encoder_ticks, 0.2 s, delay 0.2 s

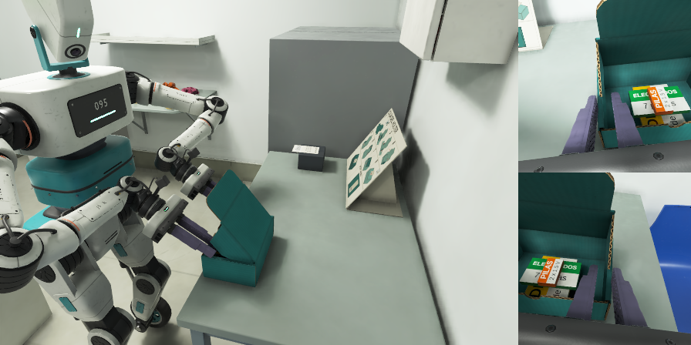R joints 61 39 -97 128 -1 -88 97, 497 -121 98, 85 1 -53, -1 -100 -3, 22. L joints 73 26 -108 123 7 -95 110, 495 73 98, 85 1 -53, 4 -100 3, 22. Torso joints 375. Base. Camera 777 -693 650, -23 85 -47, 97 26 0
2747,2492,939,3501,2034,1046,3154,22,2875,2338,816,3444,2123,970,3295,22,375,0,0,2048

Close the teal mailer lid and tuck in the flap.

2789,2499,999,3547,2210,1013,3099,22,2935,2362,917,3504,2372,965,3216,22,375,0,0,2048
